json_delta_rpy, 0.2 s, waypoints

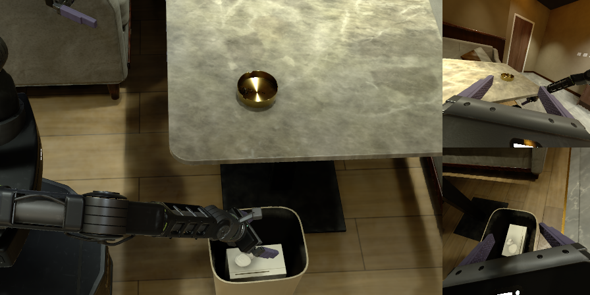R 732 -77 469, 52 27 -81, 45 -89 0, 110. L 349 355 905, 86 -51 -7, -51 -86 -3, 110. Camera 527 -952 2141, 6 57 -82, 100 -6 3

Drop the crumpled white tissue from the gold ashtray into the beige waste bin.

{"done": true}
